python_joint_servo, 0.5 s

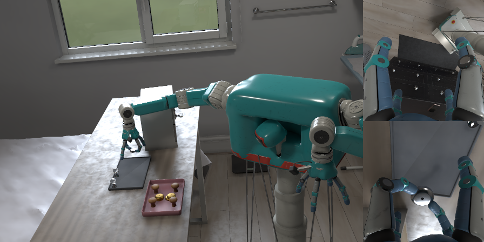R joints -39 62 43 80 72 -89 56, 117 -759 69, 0 0 -100, -8 -100 0, 30, tips 0 -23 110, 77 0 122, 0 21 110, -75 0 122. L joints 67 65 -41 125 -81 109 -16, 372 256 273, -1 2 -100, 0 -100 -2, 126, tips 0 73 123, 73 0 123, 0 -73 123, -73 0 123. Torso joints 520. Base. Camera 1484 622 1065, -72 -56 -41, -57 81 -11
right.servo_j([-0.674, 1.082, 0.745, 1.389, 1.249, -1.558, 0.969])
right.gripper.move(0.030)
right.move_thumb(0.000, -0.023, 0.110)
right.move_index(0.077, 0.000, 0.122)
right.move_middle(0.000, 0.021, 0.110)
right.move_ring(-0.075, 0.000, 0.122)
left.servo_j([1.169, 1.134, -0.715, 2.183, -1.406, 1.898, -0.275])
left.gripper.move(0.126)
left.move_thumb(0.000, 0.073, 0.123)
left.move_index(0.073, 0.000, 0.123)
left.move_middle(0.000, -0.073, 0.123)
left.move_ring(-0.073, 0.000, 0.123)
torso.move(0.520)
base.move(0.000, 0.000, 0.000)

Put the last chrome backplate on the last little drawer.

right.servo_j([-0.757, 1.045, 0.867, 1.510, 1.254, -1.580, 1.065])
right.gripper.move(0.016)
right.move_thumb(0.000, -0.011, 0.103)
right.move_index(0.077, 0.000, 0.121)
right.move_middle(0.000, 0.003, 0.098)
left.servo_j([1.168, 1.135, -0.715, 2.185, -1.406, 1.897, -0.275])
